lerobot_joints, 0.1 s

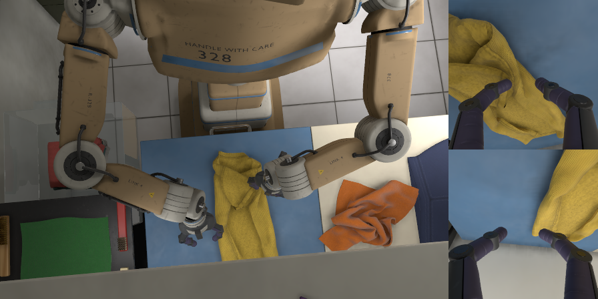R joints 84 17 -110 85 -50 -30 55, 513 -134 913, 49 9 -87, -16 99 1, 44, tips 0 -31 146, 0 30 147. L joints 70 4 -93 79 -74 -26 45, 387 52 871, 16 -8 -98, 45 90 0, 32, tips 0 25 146, 0 -24 146. Torso joints 594. Base. Camera 395 -70 1972, -12 1 -99, 8 100 0
{"right_j1.pos": 83.6, "right_j2.pos": 16.6, "right_j3.pos": -110.0, "right_j4.pos": 85.3, "right_j5.pos": -50.5, "right_j6.pos": -29.9, "right_j7.pos": 54.6, "right_grip.pos": 35, "right_thumb_x.pos": 0.0, "right_thumb_y.pos": -30.6, "right_thumb_z.pos": 145.8, "right_index_x.pos": 0.0, "right_index_y.pos": 29.7, "right_index_z.pos": 146.7, "left_j1.pos": 70.4, "left_j2.pos": 3.8, "left_j3.pos": -93.2, "left_j4.pos": 79.3, "left_j5.pos": -73.9, "left_j6.pos": -26.4, "left_j7.pos": 45.3, "left_grip.pos": 25, "left_thumb_x.pos": 0.0, "left_thumb_y.pos": 24.7, "left_thumb_z.pos": 146.0, "left_index_x.pos": 0.0, "left_index_y.pos": -23.7, "left_index_z.pos": 146.5, "t1.pos": 594.3, "forward.pos": 0.0, "left.pos": 0.0, "turn_left.pos": 0.0}

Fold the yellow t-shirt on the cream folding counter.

{"right_j1.pos": 83.5, "right_j2.pos": 16.6, "right_j3.pos": -110.0, "right_j4.pos": 85.3, "right_j5.pos": -50.4, "right_j6.pos": -29.9, "right_j7.pos": 54.6, "right_grip.pos": 35, "right_thumb_x.pos": 0.0, "right_thumb_y.pos": -29.9, "right_thumb_z.pos": 145.8, "right_index_x.pos": 0.0, "right_index_y.pos": 29.1, "right_index_z.pos": 146.6, "left_j1.pos": 74.5, "left_j2.pos": 5.8, "left_j3.pos": -95.7, "left_j4.pos": 82.5, "left_j5.pos": -73.1, "left_j6.pos": -23.0, "left_j7.pos": 47.9, "left_grip.pos": 32, "left_thumb_x.pos": 0.0, "left_thumb_y.pos": 29.6, "left_thumb_z.pos": 146.0, "left_index_x.pos": 0.0, "left_index_y.pos": -29.1, "left_index_z.pos": 146.5, "t1.pos": 595.1, "forward.pos": 0.2, "left.pos": 0.0, "turn_left.pos": 0.0}
